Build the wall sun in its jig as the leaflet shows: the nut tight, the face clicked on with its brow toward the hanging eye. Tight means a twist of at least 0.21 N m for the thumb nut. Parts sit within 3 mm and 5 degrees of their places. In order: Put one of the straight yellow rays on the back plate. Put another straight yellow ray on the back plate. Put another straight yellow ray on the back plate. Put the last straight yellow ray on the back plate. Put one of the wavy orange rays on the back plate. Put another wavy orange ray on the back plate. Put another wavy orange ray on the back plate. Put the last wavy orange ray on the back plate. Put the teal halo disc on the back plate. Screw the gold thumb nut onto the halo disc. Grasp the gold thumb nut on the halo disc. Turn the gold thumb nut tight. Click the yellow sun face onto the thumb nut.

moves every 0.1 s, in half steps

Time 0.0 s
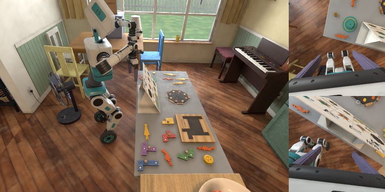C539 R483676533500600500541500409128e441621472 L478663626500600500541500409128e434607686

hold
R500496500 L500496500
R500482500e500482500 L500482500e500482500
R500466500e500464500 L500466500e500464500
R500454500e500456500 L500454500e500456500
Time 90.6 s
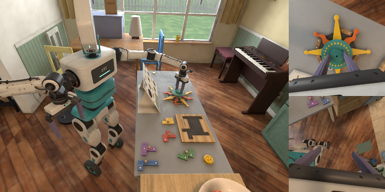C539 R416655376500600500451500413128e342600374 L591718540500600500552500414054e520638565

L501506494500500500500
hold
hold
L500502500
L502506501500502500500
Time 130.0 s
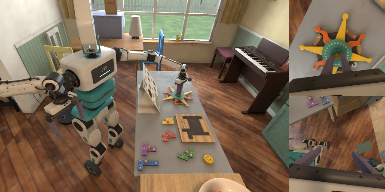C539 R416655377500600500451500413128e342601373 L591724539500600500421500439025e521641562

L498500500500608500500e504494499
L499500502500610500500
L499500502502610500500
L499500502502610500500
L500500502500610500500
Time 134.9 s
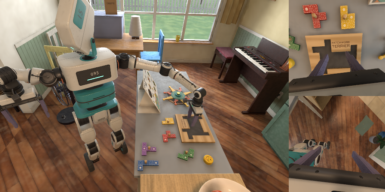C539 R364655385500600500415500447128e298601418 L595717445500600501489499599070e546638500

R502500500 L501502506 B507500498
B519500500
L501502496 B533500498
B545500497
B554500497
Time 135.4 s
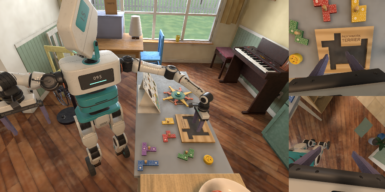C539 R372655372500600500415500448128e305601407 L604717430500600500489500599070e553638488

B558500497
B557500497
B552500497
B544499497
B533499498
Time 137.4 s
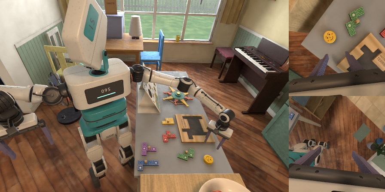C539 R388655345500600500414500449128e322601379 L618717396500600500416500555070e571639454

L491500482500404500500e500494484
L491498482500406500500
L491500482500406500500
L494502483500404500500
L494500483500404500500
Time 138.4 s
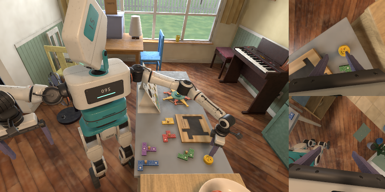C539 R388655345500600500414500449128e322600379 L614717386500600500470500405070e569639446

L491500482500406500500
L491498482500406500500
L492500483500406500500
L494500483500404500500
L494502483500404500500
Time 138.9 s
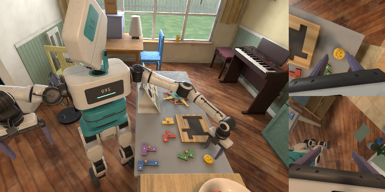C539 R388655345500600500414500449128e322601379 L611717381500600500558500418070e568640441

L492508483500406500500
L494514485500412498500e495502489
L495522487500434498500
L498524490500456500500
L499518496500478500500
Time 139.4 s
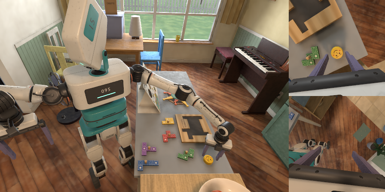C539 R388655345500600500414500449128e322601379 L610722377500600501595501469070e566642436

L500506498
hold
hold
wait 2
L500500502
hold
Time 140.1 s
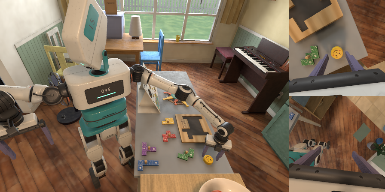C539 R388655345500600500414500449128e322601379 L610722377500600501595500469070e566642437

L500500502
hold
hold
hold
L500508500498498500500
L500518500
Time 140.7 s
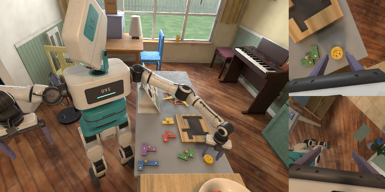C539 R388655345500600500414500449128e322601379 L610723378500600500595500469070e566643437

L502532500
L500540500
L500534500
L500522500
L500510500
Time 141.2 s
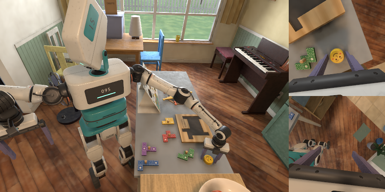C539 R388655345500600500414500449128e322601379 L610731378500600500595500470070e564647434

hold
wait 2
L500500500500500500460
L500500500500500500460
L500500500500500500460
hold
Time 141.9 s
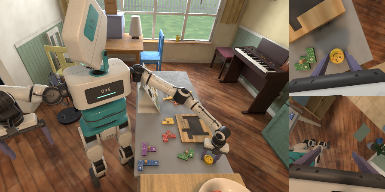C539 R388655345500600500414500449128e322601379 L610731378500600500595500470057e564647435

L500500500500500500460
L500500500500500500490
L500492500500500500490
L500474502500500500490
L500452516500506500500
L496434542500514500500
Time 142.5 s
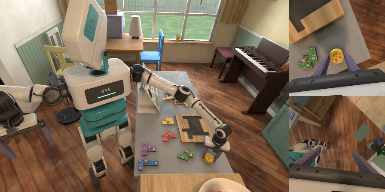C539 R388655345500600500414500449128e322601379 L610726379500600500595499468056e566644439

L491440572500522502500e531466604
L486464602500532502500e525470621
L482486622500538502500
L482498628501538504500
L484500627501540504500
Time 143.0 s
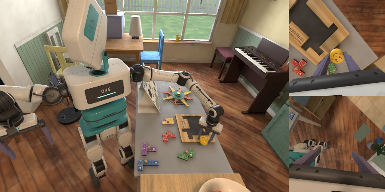C539 R388655345500600500414500449128e322601379 L607717407501600499581499441056e571637473

L482500628502540501500
L482500630502540501500
L484500629500540502500
L484500627500540502500
L484500627500540502500
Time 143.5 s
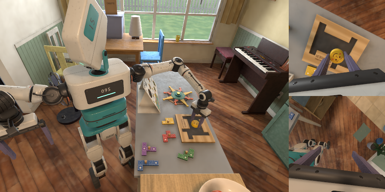C539 R388655345500600500414500449128e322601379 L602717443501600500552499415056e562626503

L483500626500540502500e448460574
L483500626502540501500e444464567
L486500627502540500500e442464559
L484500627500540502500e442464551
L484500627500540502500e443470545
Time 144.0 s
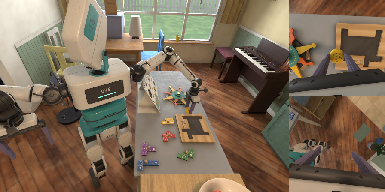C539 R388655345500600500414500449128e322601379 L598717478500600499516499401056e546615521

L486500627502538500500e442478541
L485500625502538500500e445486536
L483500626502540500500e446494534
L486500627500542500500
L486500627500542500500
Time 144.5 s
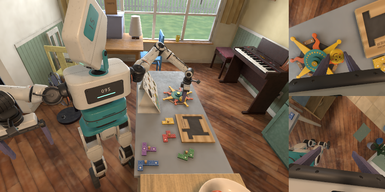C539 R388655345500600500414500449128e322601379 L594717514500600499478499402056e531612531

L486500619502538500500
L487500606502534500500
L489504581502526501500
L493512547502516501500
L499512521
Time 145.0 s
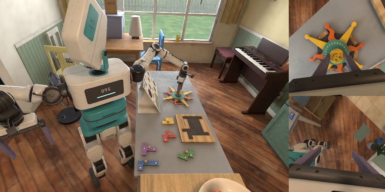C539 R388655345500600500414500449128e322601379 L591718539499600500452499412056e524616535

L499506506502502500500
hold
hold
hold
L502504500
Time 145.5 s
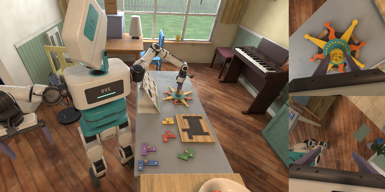C539 R388655345500600500414500449128e322601379 L590719540500600500452500413056e524617535

L504508499500502498500
L503512497
L500514500
L500512500
L500512500
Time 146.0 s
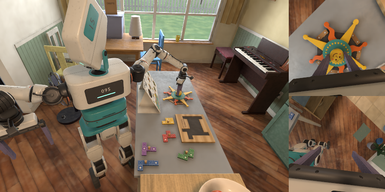C539 R388655345500600500414500449128e322601379 L591722539500600500451500413056e525618535

L500512500
L500512500
L500518500
L500524500
L500524500
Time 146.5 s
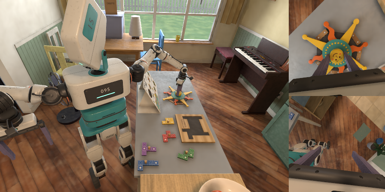C539 R387656345500600500414500449128e322601379 L591723539501600500451500413056e526619535

hold
hold
L500512500
L500502500
L500498500
L500496500500500500500
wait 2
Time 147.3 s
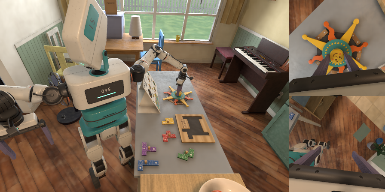C539 R388655345500600500414500449128e322601379 L591723539500600500451500413056e525619535

L500496500500500500514
hold
hold
hold
hold
L500500500
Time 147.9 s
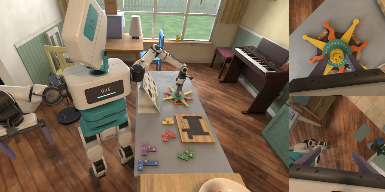C539 R388655345500600500414500449128e322601379 L591723539500600500451500413070e525618535

L500492500
L500478500
L496456493
L490430478
L483414455
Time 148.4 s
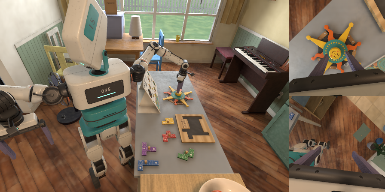C539 R388655345500600500414500449128e322601379 L590710536501600500451501413070e522613535

L472414427
L466432410
L465460406
L470484421
L481496447
